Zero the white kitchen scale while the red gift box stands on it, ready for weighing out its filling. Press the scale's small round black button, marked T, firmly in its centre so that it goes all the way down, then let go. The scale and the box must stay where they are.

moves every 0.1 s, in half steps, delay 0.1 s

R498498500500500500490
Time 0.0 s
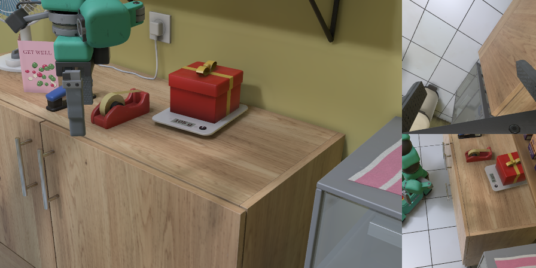C525 R458574423501600500489500599110e399495434

R502498512500498498500
R510500528502496496478
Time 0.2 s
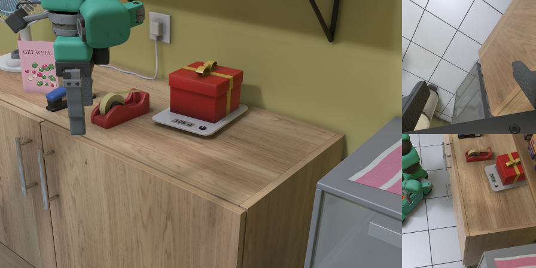C525 R458574423501600500489500599100e399495434

R518502554504492492500
R526506576504490486476
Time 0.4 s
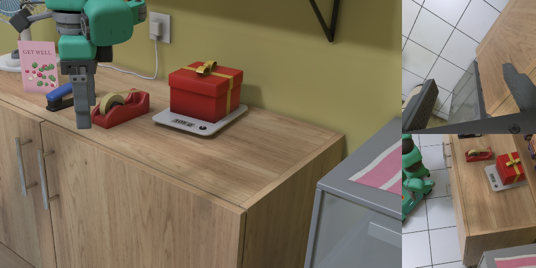C525 R460575429504600501486499599079e399495437

R532506594506488484500
R536510600506486482476
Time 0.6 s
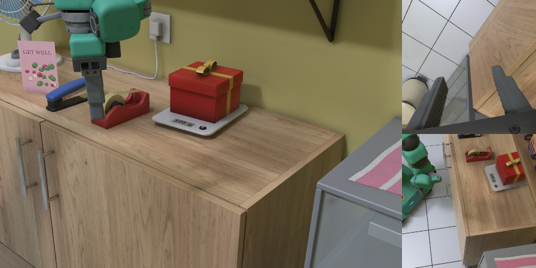C525 R462575436509600503483499598055e399495440

R538514604508484482500
R538512604508484482478
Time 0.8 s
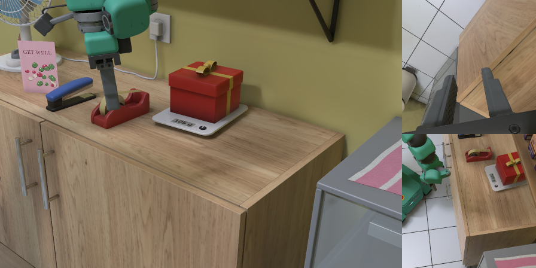C525 R467577447514599505477498597031e399495445

R540514602508486480500
R538516604508486480492
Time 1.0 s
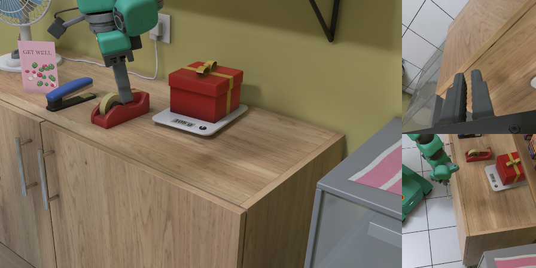C525 R471578458520598509471497596008e400496451

R540518602508486480500
R542522600508484482500
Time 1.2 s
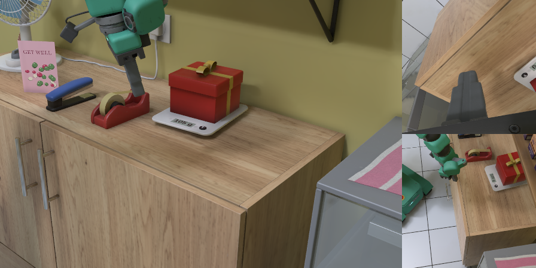C525 R475580469526596512466497594000e401498456

R542526600508484482500
R542530598508486482500
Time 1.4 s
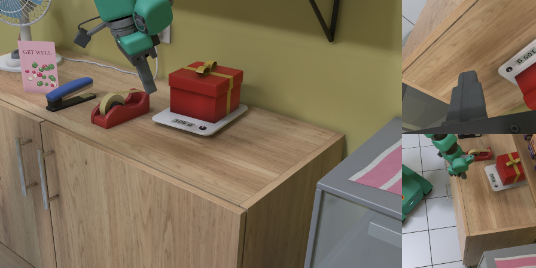C525 R481584483531593517459497591000e404502464

R544534596508486480500
R546540590508486480500
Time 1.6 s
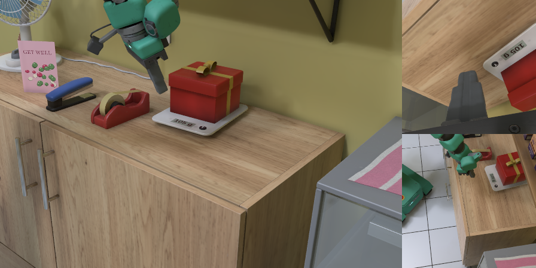C525 R486587493536591521454498589000e406506469

R546546578508486480500
R540548562506488482500
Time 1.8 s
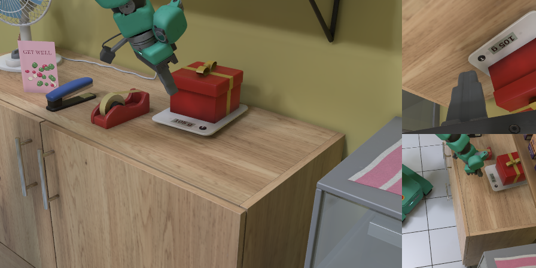C525 R490591500540589525450498587000e408509471

R530538542506492486500
R522528526504494490500
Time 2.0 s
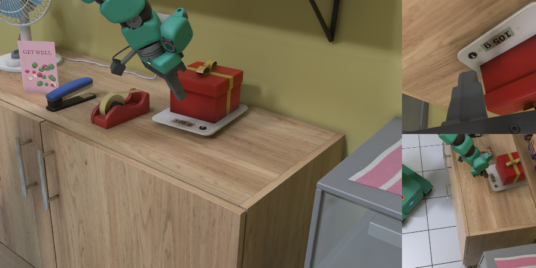C525 R494597506543586528446500584000e411515475

R512516510502496494500
hold
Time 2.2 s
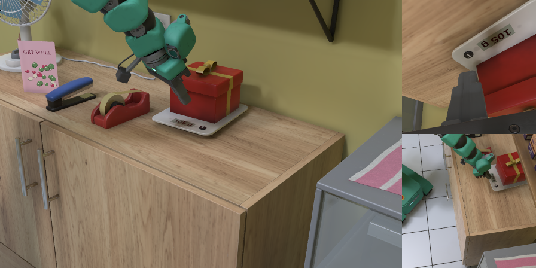C525 R496600509545584530444500583000e413519476

hold
R500496500
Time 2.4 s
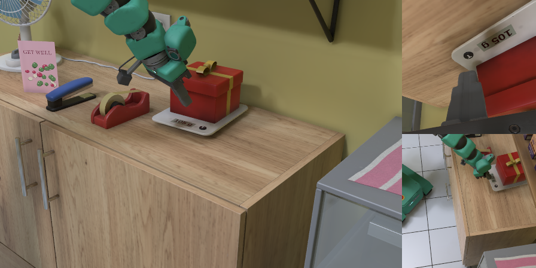C525 R496600509545584530444500583000e413519476

hold
hold
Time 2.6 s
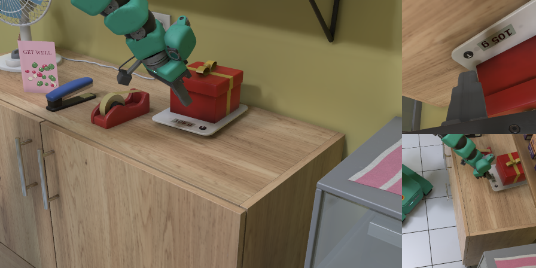C525 R496600509545584530444500583000e413519476

hold
R498494498
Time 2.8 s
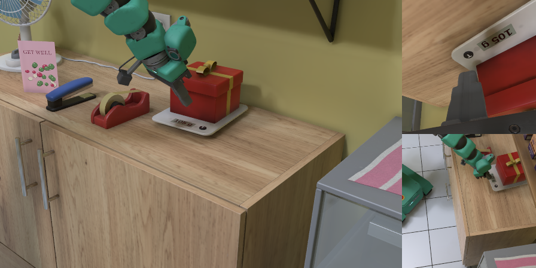C525 R496600509545584530444500583000e413519476

hold
hold
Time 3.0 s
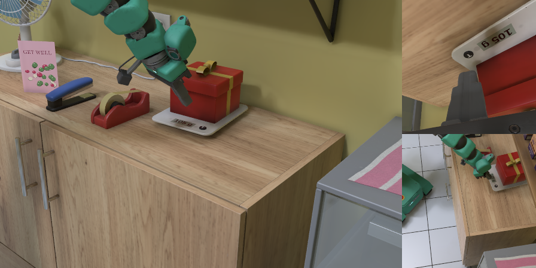C525 R496599508545584530444500583000e413519476

hold
R506504506
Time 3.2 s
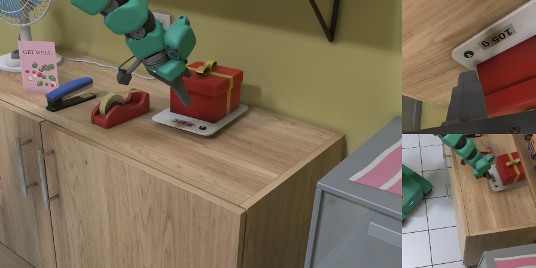C525 R496599508545584530444500583000e413519476

R514512512
R524524518
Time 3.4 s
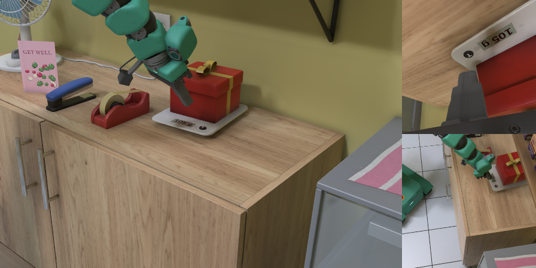C525 R498601510545584530444500583000e415521477

R530526520
R530536520
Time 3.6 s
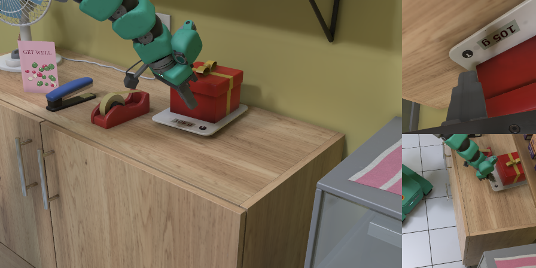C525 R500603511545584530444500583000e416523478

R528538518
R522530514
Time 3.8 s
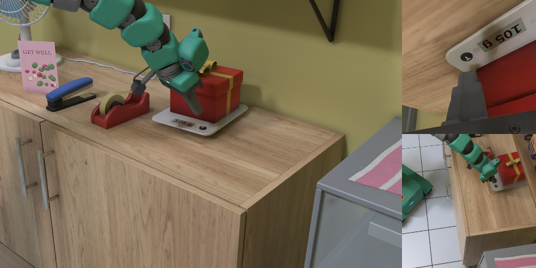C525 R503608513545584530444500583000e419528480

R512530510
R508524504
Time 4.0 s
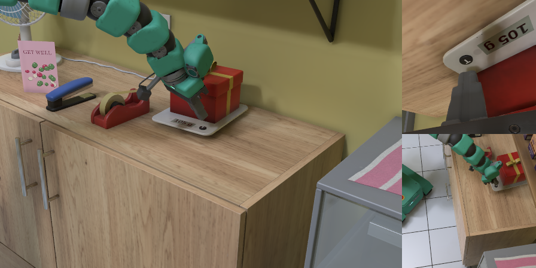C525 R506611515545584530444500583000e421533481

R506520502
R504516502
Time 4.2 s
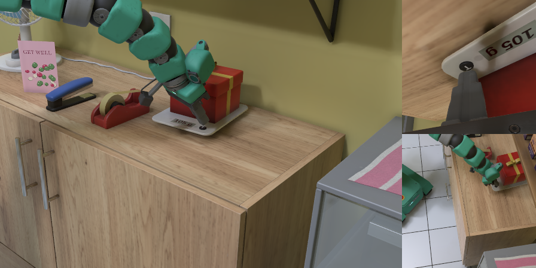C525 R507615515545584530444500583000e423536482

R502514502
hold
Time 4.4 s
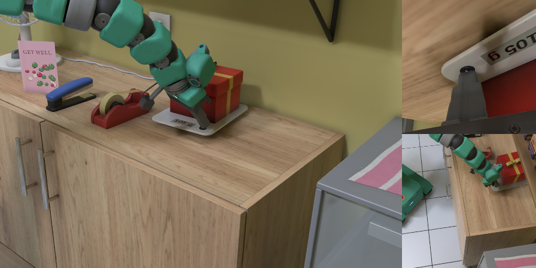C525 R507616516545584530444500583000e423537482

hold
R494490498
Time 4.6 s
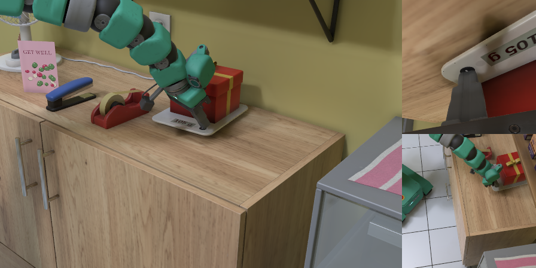C525 R507616516546584530444500583000e423537482

R488472492500500500519
R474448484
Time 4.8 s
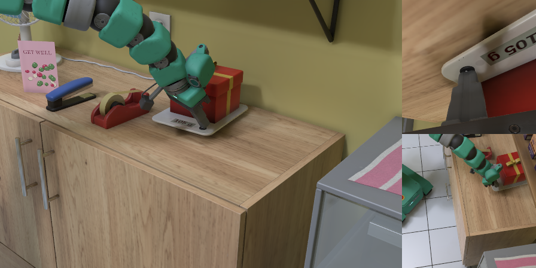C525 R506615515546584530444500583000e423537482

R462434476500500500540
R450430468500500502540
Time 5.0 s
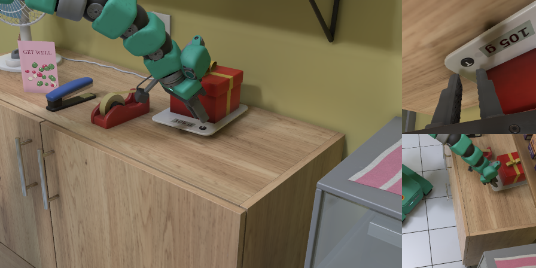C525 R502608513546583530445500583049e418528479

R444430462500500502540
R440434460500500502540
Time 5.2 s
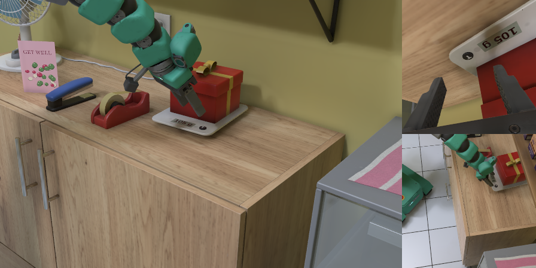C525 R496600508546583530445500583088e413519476

R442436462500500502522
R454452470
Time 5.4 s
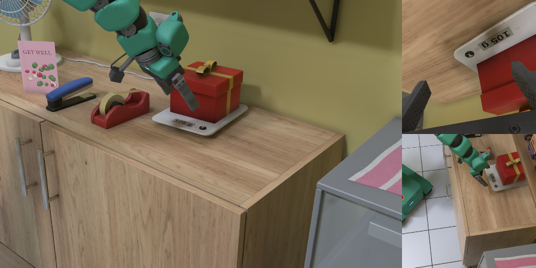C525 R492595505547583531445500584110e410515473

R466470480
R484486490
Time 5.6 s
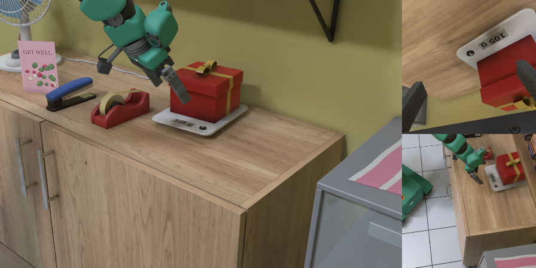C525 R487591502547583531445500584110e404508469

hold
hold
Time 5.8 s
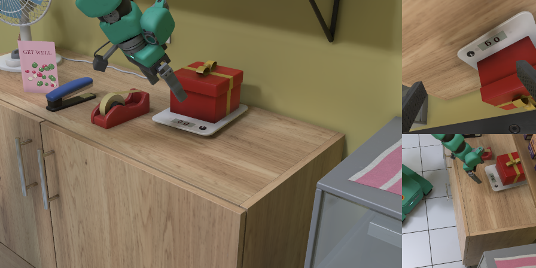C525 R486590502546583530445500583110e403507469

hold
hold
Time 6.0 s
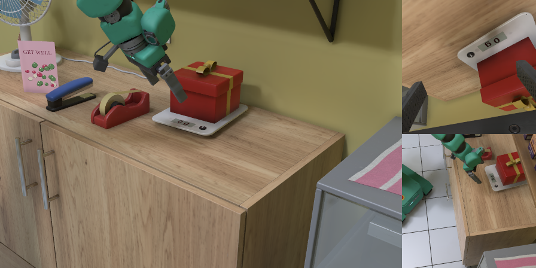C525 R486590502546584530445500583110e404507469

hold
hold
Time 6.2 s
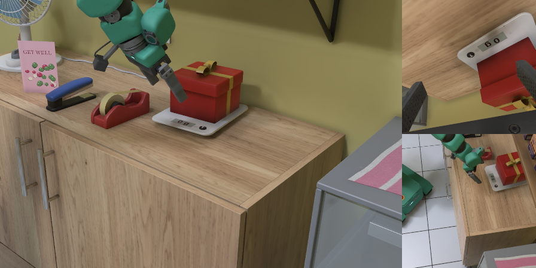C525 R486590502546584530445500583110e404507469

hold
hold
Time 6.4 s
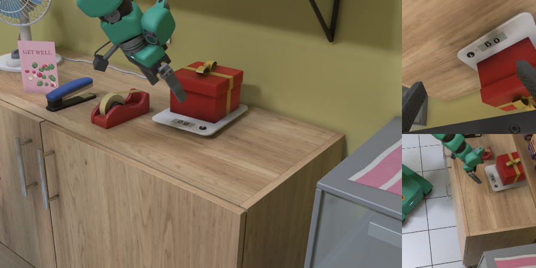C525 R486590502546584530445500583110e404507469

hold
hold
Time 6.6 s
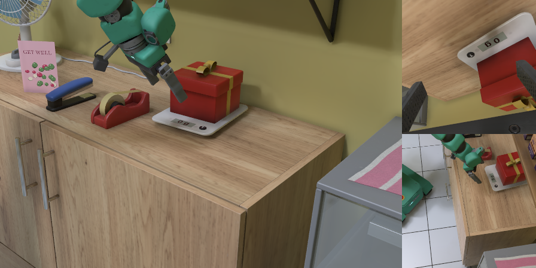C525 R486590502546584530445500583110e404507469

hold
hold
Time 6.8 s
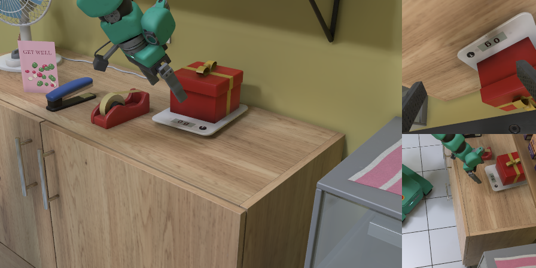C525 R486590502546584530445500583110e404507469

hold
hold
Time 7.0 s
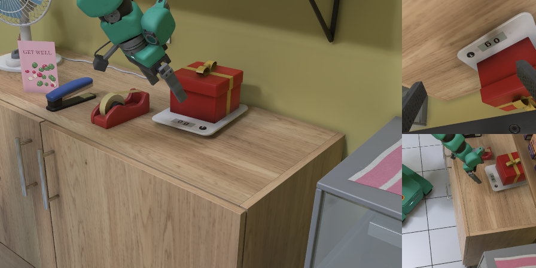C525 R486590502546584530445500583110e404507469

hold
hold
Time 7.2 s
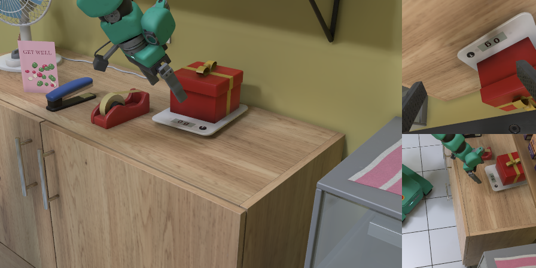C525 R486590502546584530445500583110e404507469

done
